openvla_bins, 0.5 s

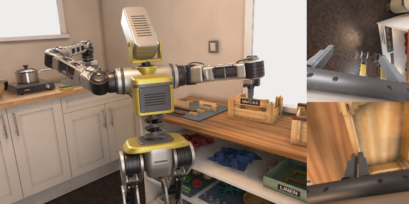R 542 -18 1502, 5 97 25, 64 -22 74, 6. L -385 -130 1645, 6 97 25, 98 -11 19, 110. Base. Camera 509, -6 -97 -25

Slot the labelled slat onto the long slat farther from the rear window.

129 141 131 128 128 128 0 128 128 128 128 128 128 255 128 128 128
